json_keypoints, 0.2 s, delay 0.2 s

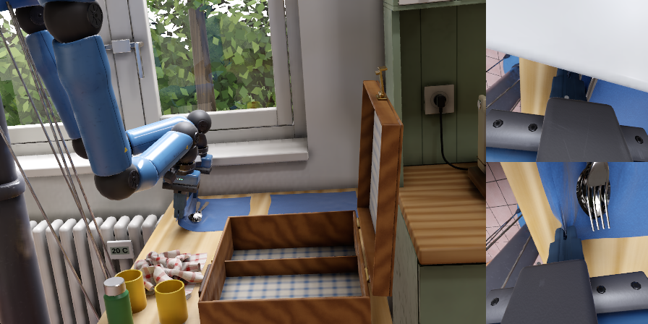R 332 47 48, -16 10 -98, 82 -53 -19, 2. L 436 199 39, -16 10 -98, 83 -53 -19, 2. Base. Camera -185 -1514 659, 41 87 -28, 89 -45 -10
{"right": {"points": [351.8, 34.5, 165.8, 323.1, 52.5, 50.2, 341.5, 40.6, 45.9]}, "left": {"points": [455.8, 186.9, 157.2, 445.5, 193.3, 37.3, 427.3, 205.0, 41.5]}, "base": [0.0, 0.0, 0.000]}

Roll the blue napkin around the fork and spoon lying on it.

{"right": {"points": [379.3, 18.0, 172.6, 338.8, 43.3, 62.0, 354.8, 33.0, 55.7]}, "left": {"points": [482.2, 170.3, 159.1, 457.7, 185.4, 42.2, 441.7, 195.6, 48.6]}}
